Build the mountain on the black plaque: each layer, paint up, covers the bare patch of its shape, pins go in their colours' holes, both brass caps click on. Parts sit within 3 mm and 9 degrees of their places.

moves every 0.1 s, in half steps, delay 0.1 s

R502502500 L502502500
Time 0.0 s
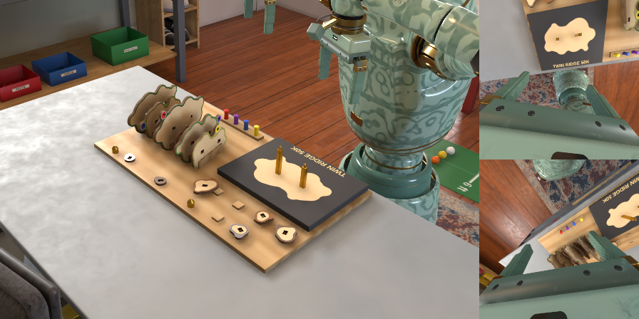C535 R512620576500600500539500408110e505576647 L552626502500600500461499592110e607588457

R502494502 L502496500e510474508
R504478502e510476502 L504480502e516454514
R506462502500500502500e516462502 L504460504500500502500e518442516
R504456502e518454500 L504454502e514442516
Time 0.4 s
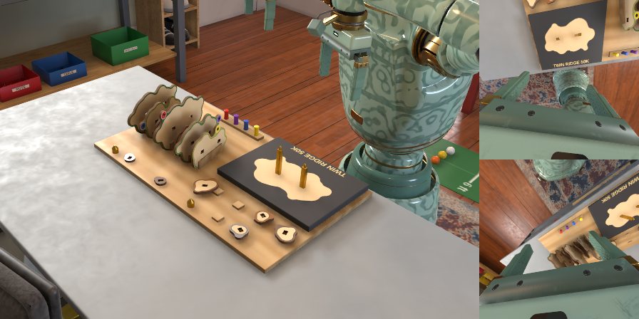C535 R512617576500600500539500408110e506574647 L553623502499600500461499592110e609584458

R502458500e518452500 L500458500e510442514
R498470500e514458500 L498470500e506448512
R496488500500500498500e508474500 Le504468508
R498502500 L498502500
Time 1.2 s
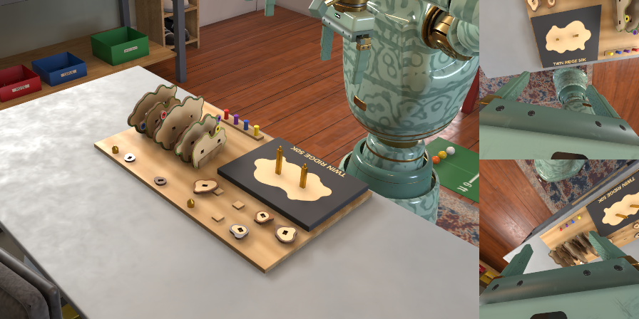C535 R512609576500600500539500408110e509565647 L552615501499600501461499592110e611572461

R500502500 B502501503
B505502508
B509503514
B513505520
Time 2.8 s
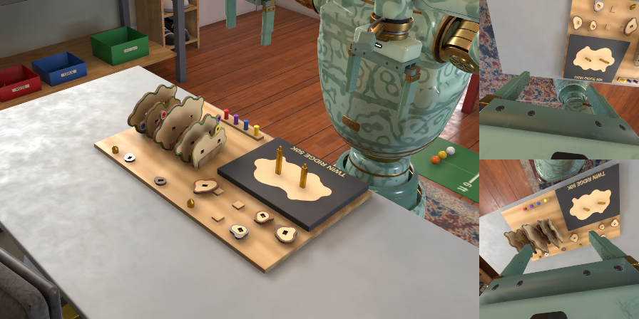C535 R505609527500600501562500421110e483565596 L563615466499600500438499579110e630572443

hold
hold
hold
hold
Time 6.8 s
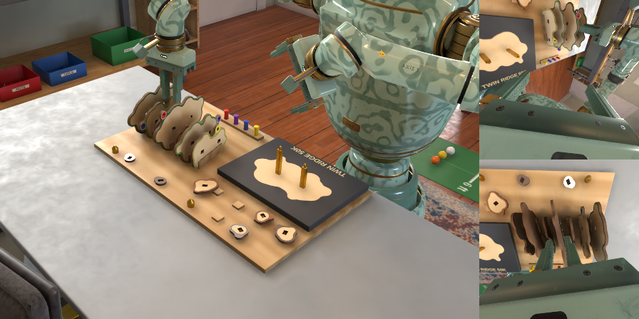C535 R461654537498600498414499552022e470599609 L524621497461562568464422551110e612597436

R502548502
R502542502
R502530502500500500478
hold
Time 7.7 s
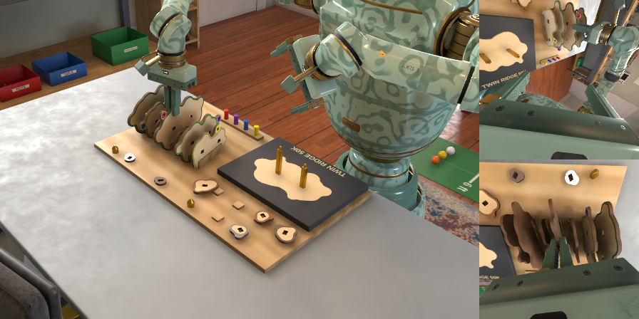C535 R461664537499600498414500552005e470604610 L524621497461562568464422551110e612597435

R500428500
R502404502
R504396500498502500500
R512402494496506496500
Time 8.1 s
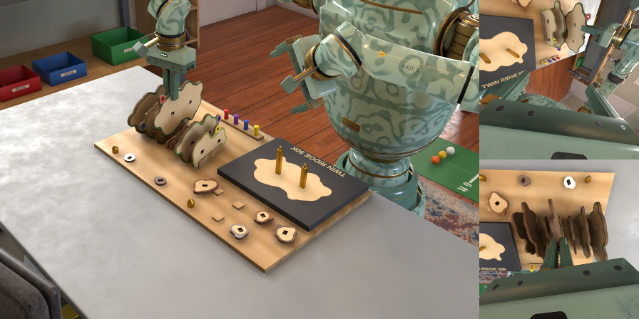C535 R461650537498600497414500552006e470597610 L523621497461562568464422551110e612597436

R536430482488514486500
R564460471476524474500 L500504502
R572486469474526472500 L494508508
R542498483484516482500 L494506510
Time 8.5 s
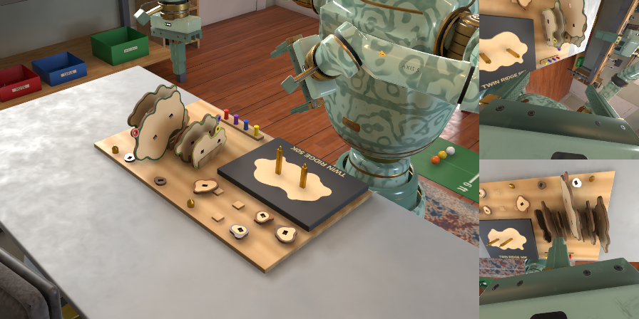C535 R468635534507599488421513559000e471593611 L524621497461562568464422551110e612597436

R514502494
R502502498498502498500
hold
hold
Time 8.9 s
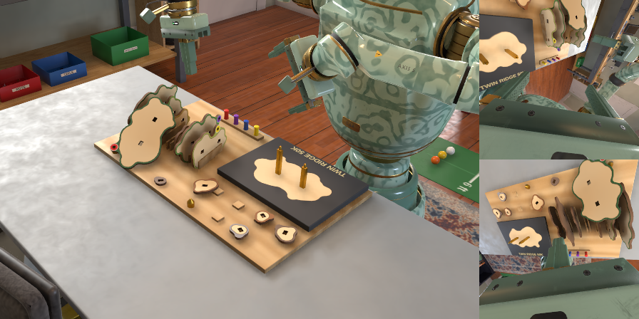C535 R474634531514597480427523564000e471596613 L523622499461562568464422551110e611597436

R486514502508494502540 L514510484494500498500
R468530502518486506540 L531520462488500494500
R442550501530476512540 L553532431482500490500
R420566503540468517540 L569542409476502486500
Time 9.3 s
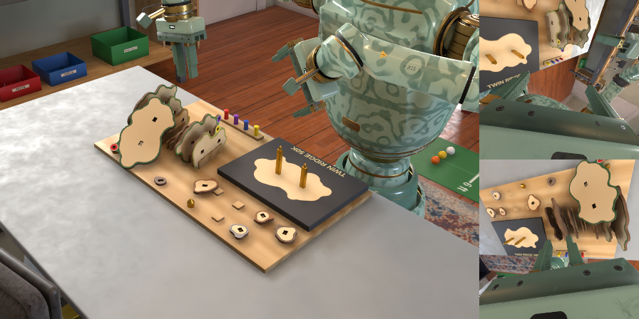C535 R470637531513598486423519562040e471595609 L525623495462566565462425554110e614597435

R408574503548462517540 L577548399472502484500
R408574503548462517527 L577550397470502484500
R424574503544470513500 L579550397470502484500
R444572503538478509500 L577546401472502486500e560496507
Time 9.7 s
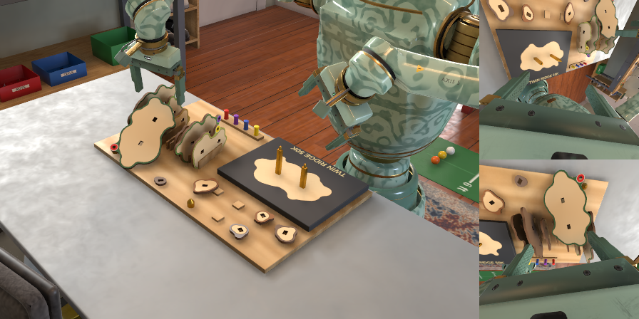C535 R452651532502598519409494542107e473593589 L541632475470580552456440566110e628597435

R470558502528488504500 L561536421478500488500
R490540502516496500500 L543524445484500490500
R498522502508500500500 L522512472490500494500
L508506492
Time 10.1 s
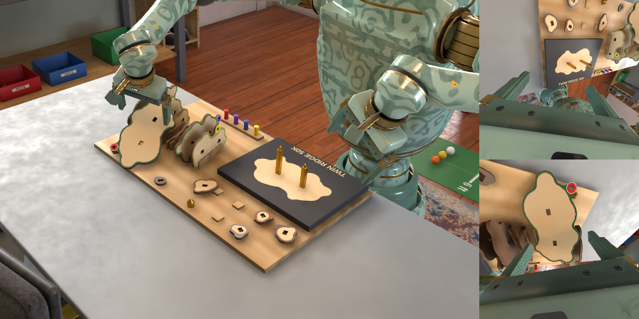C535 R445662532497592540406484530107e478598574 L554640458478589540451455575110e638598436

hold
hold
hold
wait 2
R502502502
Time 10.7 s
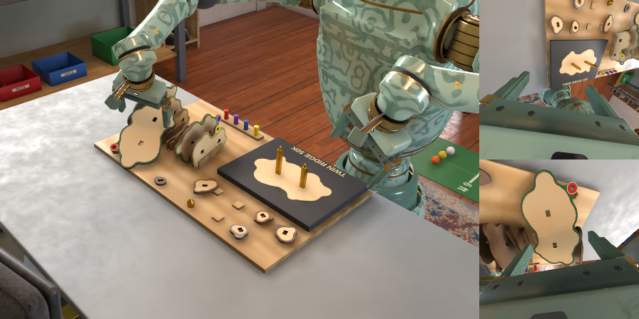C535 R445663532497591541406483530107e478599573 L555640457479590538451457576110e638598436

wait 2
R500502500
hold
R500508500502502498500
R502516500508502498500
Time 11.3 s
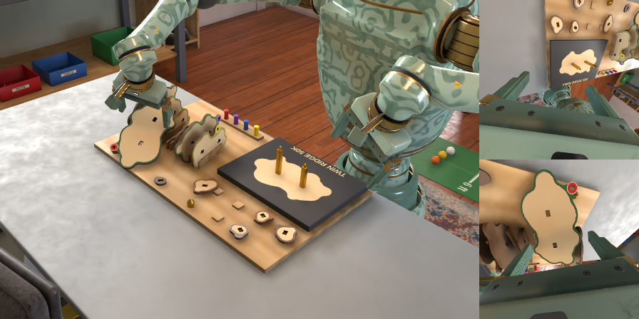C535 R445664532497591541406483530107e478599573 L554640457479590538451457576110e638598436

R502530502514502496500
R502542504518502494500
R502540506516502496500
R502530508
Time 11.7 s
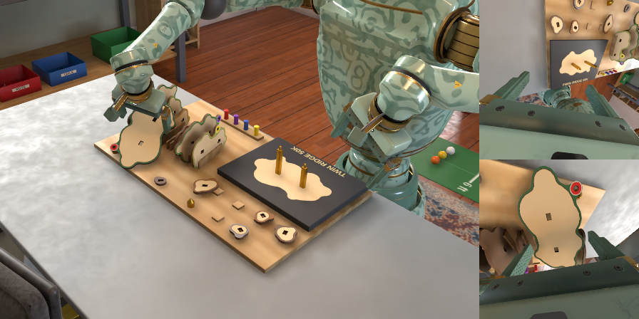C535 R445669533501587549406483531107e483605565 L555640457479590538451457576110e638598436

R500516508504500500500
R500508506
R500504500500500500460
R500502500498500500460
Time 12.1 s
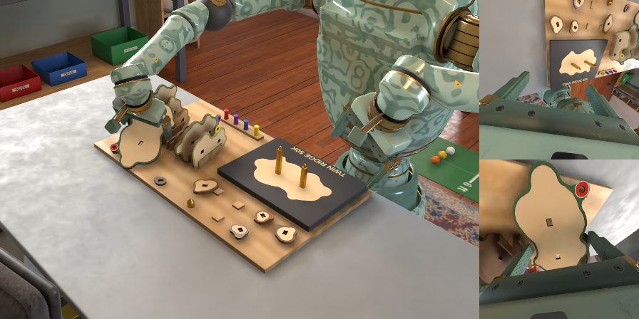C535 R445673534501585553406483530107e485609562 L554640457479590538451457576110e638598436

R500500500500500500460
R500500500500500500490
R500488500500500500490
R500466502500500500490
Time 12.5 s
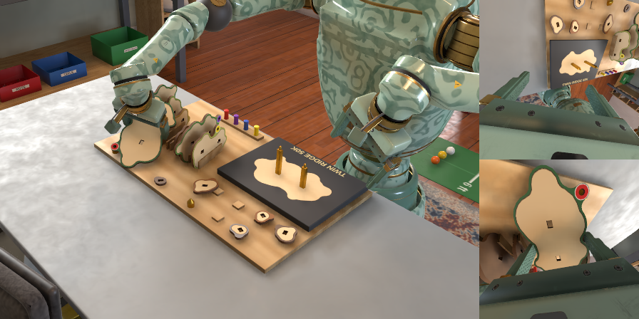C535 R445673534502585553406483530093e485609562 L554640457479590538451457576110e638598436

R500432502
R502396500
R508380498500504502500
R520384494498512502500
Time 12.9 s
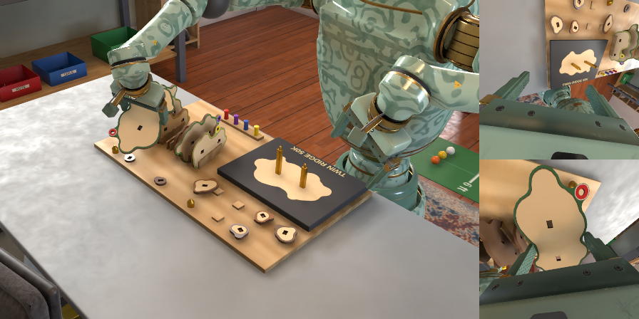C535 R444659534501585552406483530093e483600564 L554640457479590538451457576110e638598436

R548414485494528506500
R586452469490550512500
R615484460488568516500
R629500452486576518500e477506542
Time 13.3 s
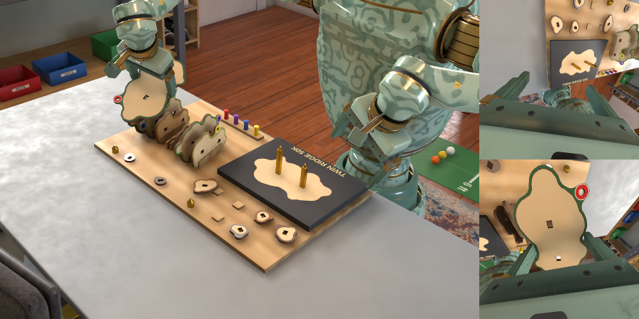C535 R454641530506588548415480549093e484586568 L554640457479590538451457576110e638598436

R633506450484578518500
R633504450482580518500
R633504448482582518500
R631504448482582518500
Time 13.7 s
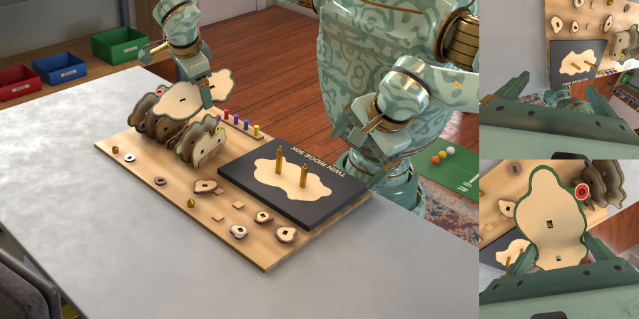C535 R484641518516595528464479591093e478594575 L554640457479590538451457576110e638598436

R631506448484580518500
R629510446484580518500
R627520446482580518500
R623530450482578516500e541560437
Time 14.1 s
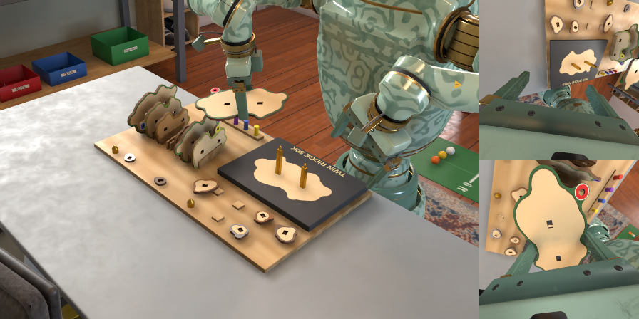C535 R508641508512599510515488598093e479603570 L554640457479590538451457576110e638598436

R609540455484568514500e545550439
R586548465488554512500e541528449
R556558477492536508500e526514468
R526564490e510518490
